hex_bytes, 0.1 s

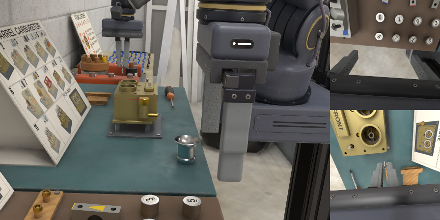R -114 187 1051, 0 100 0, -100 0 0, 8. L 62 140 351, 0 100 0, -3 0 100, 110. Base. Camera 1128, 1 30 96, 100 -5 0

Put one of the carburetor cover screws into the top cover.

8678047E77FB7EF73EFFF800800800800800800000800800800
